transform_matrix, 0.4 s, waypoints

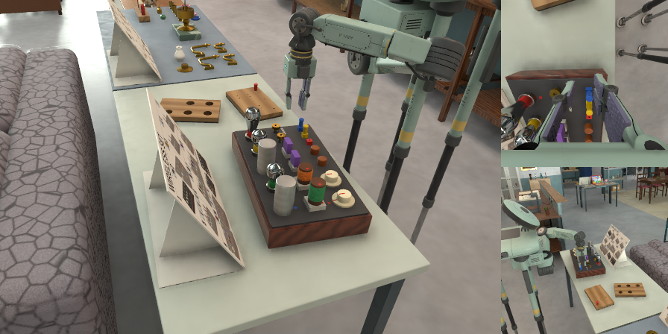R 523 76 147, 0 1 -100, -99 15 0, 32. Base. Camera 1056 1073 727, -29 -75 -60, -94 34 3
matrix: -0.146 -0.989 0.005 0.523 -0.989 0.146 0.007 0.076 -0.008 -0.004 -1.000 0.147; gripper: 0.032
base: 0.000 0.000 0.000

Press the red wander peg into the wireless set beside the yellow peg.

matrix: -0.145 -0.989 0.005 0.521 -0.989 0.145 0.001 -0.082 -0.001 -0.005 -1.000 0.146; gripper: 0.033
